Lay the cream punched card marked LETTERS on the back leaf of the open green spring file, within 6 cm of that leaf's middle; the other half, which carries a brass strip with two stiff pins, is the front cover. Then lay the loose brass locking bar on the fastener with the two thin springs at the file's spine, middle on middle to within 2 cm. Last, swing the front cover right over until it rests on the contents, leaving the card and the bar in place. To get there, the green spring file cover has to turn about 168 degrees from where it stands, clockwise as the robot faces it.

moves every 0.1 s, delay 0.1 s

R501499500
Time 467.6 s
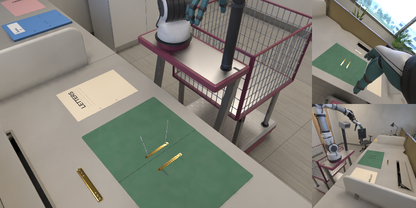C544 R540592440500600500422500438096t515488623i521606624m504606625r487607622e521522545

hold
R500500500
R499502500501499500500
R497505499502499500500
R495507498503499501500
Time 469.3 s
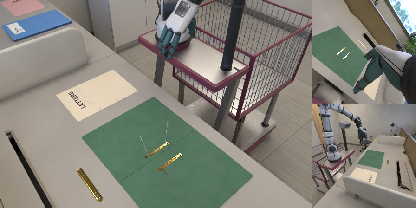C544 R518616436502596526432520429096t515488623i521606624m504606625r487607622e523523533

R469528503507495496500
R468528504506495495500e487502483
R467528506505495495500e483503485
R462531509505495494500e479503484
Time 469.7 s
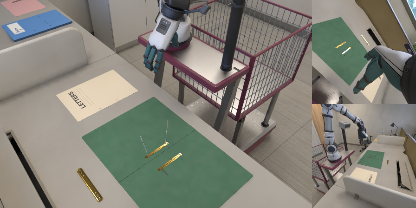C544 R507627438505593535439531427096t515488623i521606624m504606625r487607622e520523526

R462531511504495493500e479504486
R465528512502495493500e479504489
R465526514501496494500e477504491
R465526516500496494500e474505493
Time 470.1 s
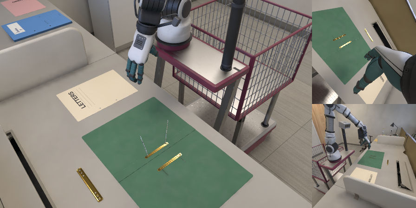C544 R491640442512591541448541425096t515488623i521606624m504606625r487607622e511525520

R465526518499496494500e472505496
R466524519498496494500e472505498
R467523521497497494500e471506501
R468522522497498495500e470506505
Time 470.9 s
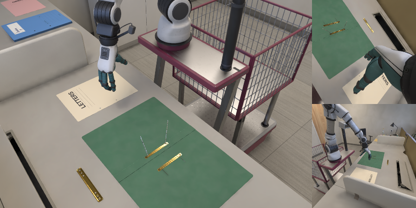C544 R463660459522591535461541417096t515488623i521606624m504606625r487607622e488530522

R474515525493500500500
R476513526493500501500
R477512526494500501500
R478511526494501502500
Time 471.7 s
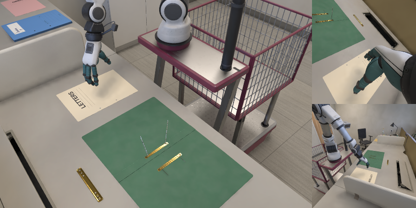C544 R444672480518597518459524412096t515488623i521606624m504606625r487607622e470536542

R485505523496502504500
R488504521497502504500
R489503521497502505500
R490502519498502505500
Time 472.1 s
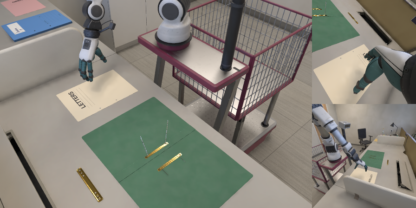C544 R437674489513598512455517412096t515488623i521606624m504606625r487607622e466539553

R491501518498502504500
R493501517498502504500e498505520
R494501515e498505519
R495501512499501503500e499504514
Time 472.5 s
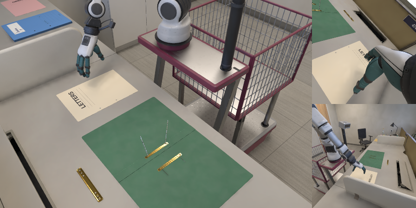C544 R433675497508599508452511413096t515488623i521606624m504606625r487607622e466540561

R497500509500501503500e500503510
R498499508500501502500e500502509
R499499505500501501500e500502506
R500499503e500501503
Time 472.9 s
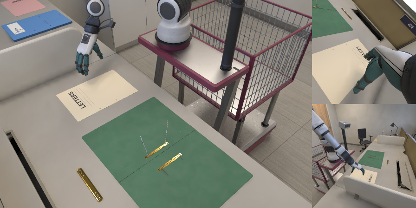C544 R431676501505600508451509414096t515488623i521606624m504606625r487607622e466542566

Re499501501
hold
hold
hold
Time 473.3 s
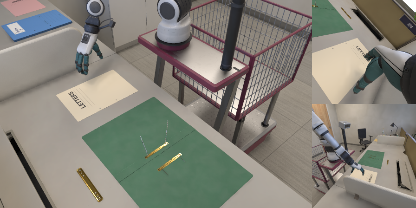C544 R431676501505600508450509414096t515488623i521606624m504606625r487607622e466542567

hold
hold
R502497500
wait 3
Rt505503501i500503499
Rt534524502i501513494m500508499r500503499
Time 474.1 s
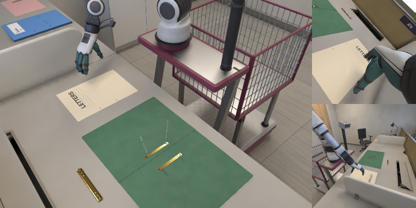C544 R431676501505600508450509414096t515488623i521606624m504606625r487607622e466542567

Rt557554489i503522488m500522495r499512496
Rt552579468i505531477m500535486r497524488
Rt514587454i504525480m500531484r496527484
Rt485565462m501519487r497519487
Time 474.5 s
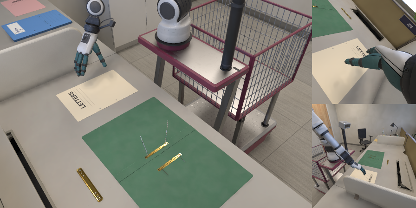C544 R431676501505600508450509414066t579553604i525632609m504636616r485625614e466542567

Rt477534480i501506494m501510491r498510492
Ri501503496m500507493r499508491
Rt493504499i501503496
R503504502498497501500
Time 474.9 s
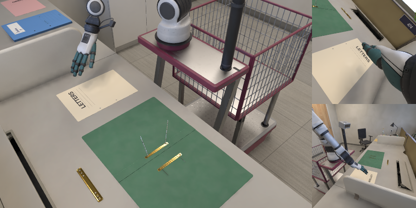C544 R431676501505600508450509414030t558602575i527642599m504652603r483642600e466542567

R506514505495493502500i500501499m500501499
R507522508492490502500r500501500
R508526509491488503500t501500500i500499501
R509528510490488503500
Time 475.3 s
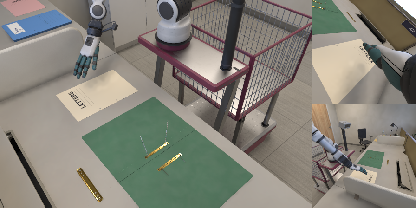C544 R433683503502600500460501408030t556604575i527644597m504654602r483645597e460550579

R509528510490488503500t499500500
R508528511491488503500t497501500
R508529511491487503500
R508527510491488503500t499501500
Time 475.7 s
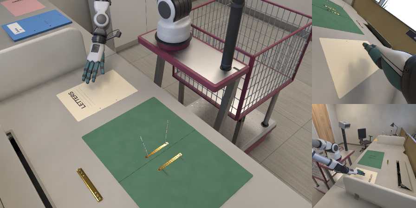C544 R436695507498599487477487404030t555604575i527643597m504654602r483645597e453574602

R508525509491489503500
R506523507493491503500
R505521504496494501500
R503518502498497500500t500500499
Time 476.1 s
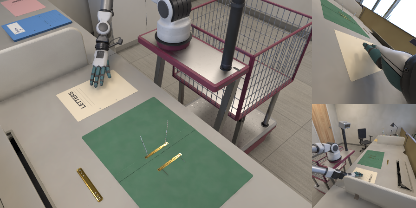C544 R438706510497597475493475404030t556604575i527643597m504654602r483645597e455600620

R502514501t499500500
R503508506t499500500
R507502515t499500500
R510500524t499501500r500500499
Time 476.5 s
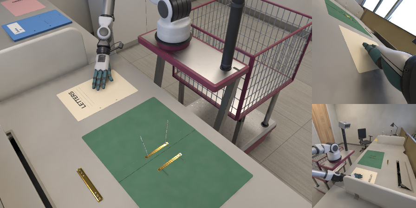C544 R439711512498596473494473404031t556603574i527644596m504655600r483645597e456609623

R511500527501500500500t501500500m500498503
R511499528t501500500m501497503r500499501
R511499528m501498503
R511499527t501500500m501498502
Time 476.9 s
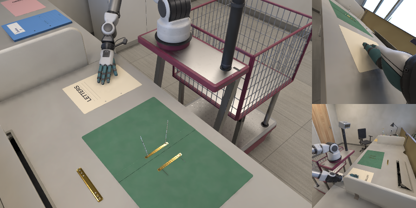C544 R443711523497596473494473404031t557604574i527644596m504655600r483645597e468610631

R511499528i500499501m500497503e535503518
R511499528m500494506
R511500528i500499501m500496503
R511500528t498501500i500499501m501493507
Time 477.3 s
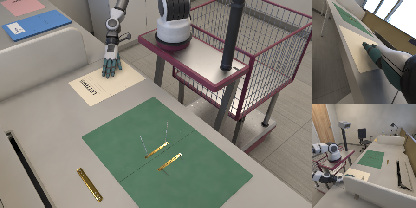C544 R448711534497596473494473404030t557603574i527643597m504654602r483645597e484612639

R511500528m501497502
R510500527m501493506
R509501524t501500500i500501500m501498501
R507501517m501498500
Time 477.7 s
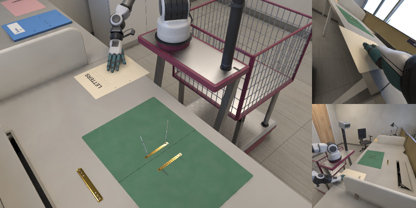C544 R452711545497596473494472404029t556604574i527643597m504653603r483645598e499613644

R505501509m502498499
Rm502497501
R501499501t499500500i500500499m501500498
Rm501498502
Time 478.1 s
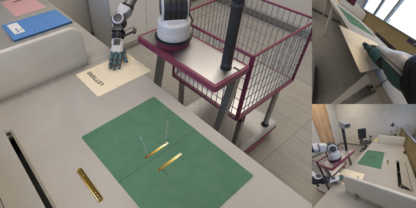C544 R453712548497596473494473404031t557604574i527644596m505654599r482645597e505613645

R500493500501501499500i500500499
R500482501502502498500i500499502m500498503
R500471503503505494500m499500501
R499464506503510490500i500499501m499501501
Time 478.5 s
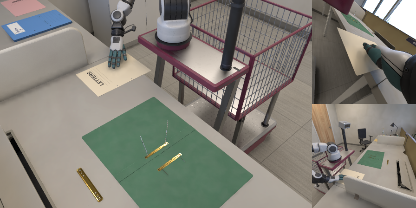C544 R453707549499597475492475404030t556604574i527645596m505652601r483645598e504609644

R497461508503513487500
R497461508503513486500
R498466507503512488500
R499473505503510491500
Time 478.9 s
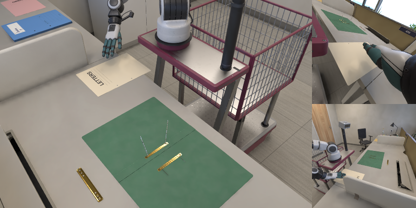C544 R452692552513597478471483406030t556604574i527643597m505653602r483645598e506590639

R500482503502506494500
R500491501
R501497501500501499500
R501499500
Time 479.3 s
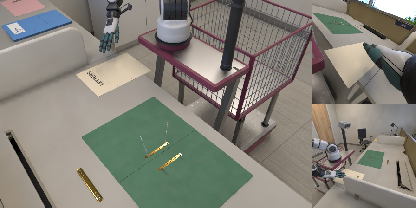C544 R451686553519596479463488408030t556604574i527644596m505653602r483645598e508580635

hold
Rt503498501i499498502m500499501
Rt518481512i496490511m499482514r500491508
Rt521453530i492482517m499429522r502452523
Rt499425543i491474520m501399489r505410504
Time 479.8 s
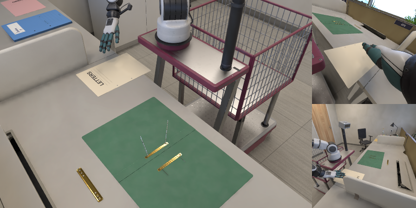C544 R452686553519596479462488408030t562599577i525640600m504648607r483642600e508580635

Rt456411539i493474516m502418459r507412464
Rt445430520i496480510m503463456r506449447
hold
Rt483482497m500498493
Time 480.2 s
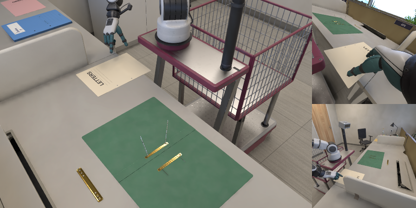C544 R452686553519596479462488408057t538506626i516610622m506545583r490542579e508580635

Rt492492498m500500495
Rt493497499r500500499
hold
hold
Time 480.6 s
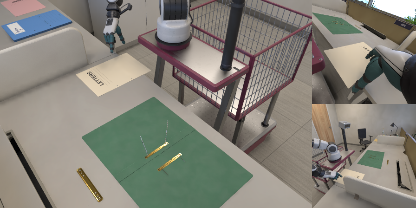C544 R452686553519596479462488408072t518487623i515606623m506544575r490541567e508580635

hold
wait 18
R501498502501504496500t500504501i500492502
R501498505502508491500t500512501i500482502
R500497507503511488500
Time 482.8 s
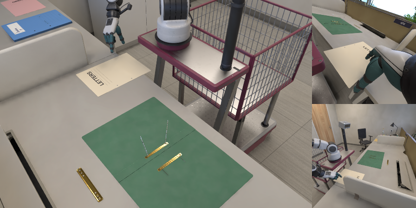C544 R452686554522595479458490410067t515491624i515601625m506544574r490541566e508579634

R500497507504513487500t500512500i500488500
R500497507504514487500t500512500i500489500
R500497507504514486500t500513500i500489500
R501498507504513486500t500513500i500489500
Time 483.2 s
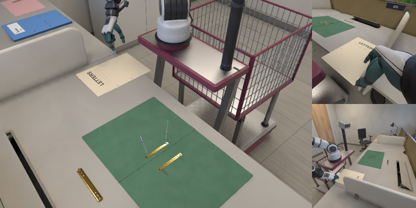C544 R452685557536591478441504419041t515507624i515582626m506544574r490541566e504571629

R501498507504513487500t500511500
R500498507504513487500t500510500i500495500
R500498507504513486500t500501500i500495499
R501499506504513486500t501512497i502483496m500500498r500500498
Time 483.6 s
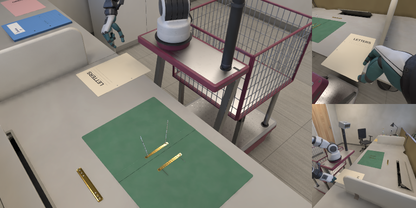C544 R452684560549583475430521432023t515521624i515573626m506543574r490541566e499564623

R502499506504513487500t500502499i500496499m501500500r500500499
R502499506504514486500t501515497i501488497m500500499r500500498
R501500505504514486500t500496501i499506502m500500502r500500501
R502500505504513486500t499496502i499507502
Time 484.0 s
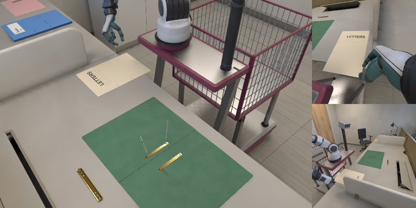C544 R453684562560573468424540449007t516530622i516561623m506543573r490541565e493559616

R502500505504513487500t499493502m500500501
R502501505504513487500
R502502504504513487500
R502503504503513486500
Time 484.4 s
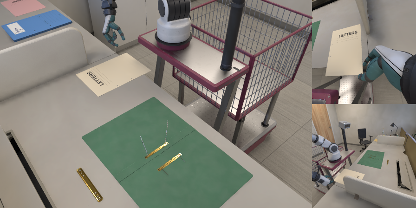C544 R453685564566563460425557466019t515523625i515570625m506543574r490541566e487556611

R502503504503513486500
R501504504504513486500
R502505503504513486500
R502507502504513486500
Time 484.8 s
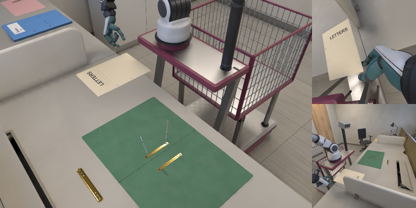C544 R454687565569551449434573483019t515523625i515570625m506543574r490541566e480556607

R502507502504513487500
R501508502504513486500
R501508502504513487500
R501508502504513487500
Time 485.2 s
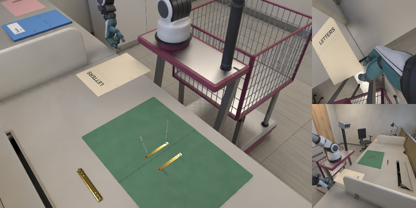C544 R454690565568540438449586499019t515523625i515570625m506543574r490541566e473558604

R502508501504514486500e485509498
R502509500504513486500
R502510500504513486500
R501511499504513487500
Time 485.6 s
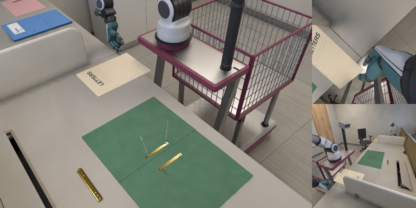C544 R454694565561530427468594512019t515523625i515570625m506543574r490541566e467562603

R501511499504512488500
R501513499503509491500
R501514499502505495500
R501509499501502498500
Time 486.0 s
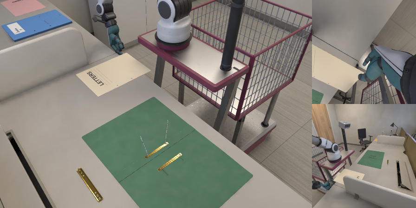C544 R453699565554525419485597520019t515523625i515570625m506543574r490541566e460567602

hold
R501499500500500500500
hold
R502498499t500505500i500495500
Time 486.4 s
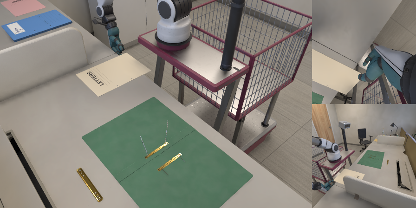C544 R453701565553524419487597520019t515523625i515570625m506543574r490541566e458569602

R505498495t500507499i500494499
R508498490t500504500i500496500
R510499487t501507499i501494499m500500499r500500499
R510499487t500499500i500501500m500501500r500499500
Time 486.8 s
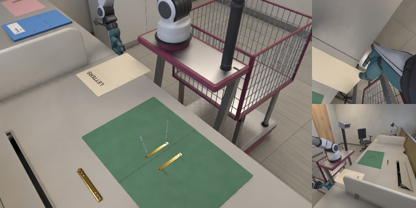C544 R455701562553524419487597520011t515529624i515565625m506543574r490541566e458569602

R510498487t500499500i500501500
R509498489m500500501
R506499494i499500500
R503499497
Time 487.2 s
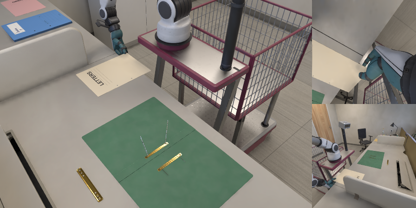C544 R459701557553524419487597520011t515529624i516565625m506544574r490540566e458568601

hold
R501498500t500504500i500496500
hold
Rt500504500i501496500
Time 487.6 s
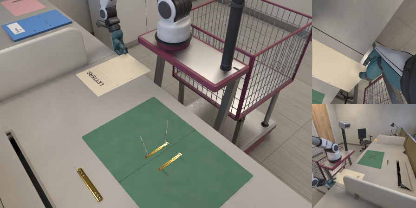C544 R459701557553524419487597520008t515530624i515563625m506543574r490540566e458568601

Rt500504500i501496500
Ri501496500
Rt500504500i500496500
Rt500504500i500496500
